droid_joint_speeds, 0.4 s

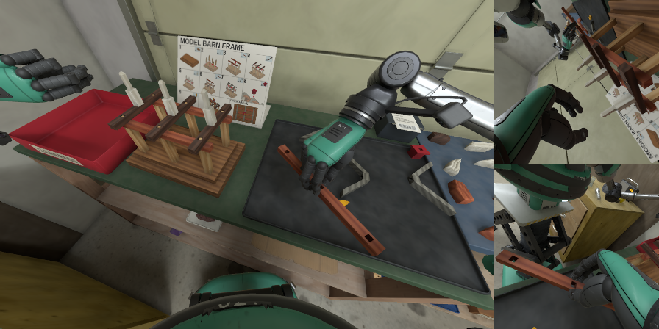R joints 68 70 -56 122 123 -90 -54, 309 -187 145, -20 -7 -98, -34 94 0, 15, tips 12 34 126, 21 63 127, 4 64 127, -10 40 66, -21 39 60. L joints 24 56 11 94 135 -73 -151, 533 319 297, 87 -50 -1, 50 87 1, 27, tips 15 -26 125, 24 -68 126, 6 -68 125, -10 -40 67, -22 -39 59. Torso joints 243. Base. Camera 135 -7 449, 62 -6 -78, -9 -100 1

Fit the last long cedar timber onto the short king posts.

[0.44, -0.34, -0.04, -0.04, -0.31, 0.41, 1.37, 0.99, 0.000, 0.000, 0.000, 0.000, 0.000, 0.000, 0.000, 0.000, 0.000, 0.000, 0.000, 0.000, 0.000, 0.000, 0.000, 0.00, 0.00, 0.00, 0.00, 0.00, 0.00, 0.01, 0.72, 0.000, 0.000, 0.000, 0.000, 0.000, 0.000, 0.000, 0.000, 0.000, 0.000, 0.000, 0.000, 0.000, 0.000, 0.000, -0.003, 0.000, 0.000, 0.000]
